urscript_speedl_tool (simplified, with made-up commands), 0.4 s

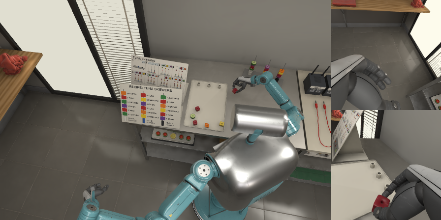R 411 1296 949, -41 89 -22, -48 0 88, 12, tips 15 29 124, 15 66 125, 7 45 63. L -367 1092 257, 41 67 62, 90 -42 -14, 36, tips 15 -21 125, 21 -72 126, 4 -72 125. Base. Camera 1433, -5 85 52, 100 6 0

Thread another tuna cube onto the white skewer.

right: speedl(in_tool([-0.145, 0.076, -0.177, -0.33, 0.00, 0.65]), a=5)
right: rq_move(255)
right: set_thumb([0.000, 0.000, 0.000])
right: set_index([0.000, 0.000, 0.000])
right: set_middle([0.000, 0.000, 0.000])
left: speedl(in_tool([0.000, 0.000, 0.000, 0.00, 0.00, 0.00]), a=5)
left: rq_move(159)
left: set_thumb([0.000, 0.000, 0.000])
left: set_index([0.000, 0.000, 0.000])
left: set_middle([0.000, 0.000, 0.000])
set_base([0.000, 0.000, 0.000])
